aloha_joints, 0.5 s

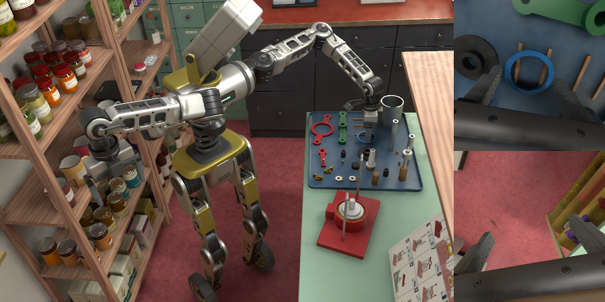R joints 122 -16 74 102 53 105 84, 282 -436 1271, 0 0 -100, 0 100 0, 110. L joints 71 96 -93 100 -92 68 -134, 308 517 922, 0 0 -100, -66 75 0, 78. Torso joints 482. Base. Camera 1108 -613 2031, -65 39 -65, 60 79 -11
[1.241, 1.671, -1.622, 1.749, -1.606, 1.190, -2.332, 0.71, 2.130, -0.273, 1.291, 1.782, 0.931, 1.828, 1.467, 1.00, 0.482, 0.000, 0.000, 0.000]

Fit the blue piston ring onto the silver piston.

[1.210, 1.645, -1.646, 1.722, -1.612, 1.140, -2.331, 0.71, 2.130, -0.273, 1.291, 1.782, 0.931, 1.828, 1.467, 1.00, 0.482, 0.000, 0.000, 0.000]
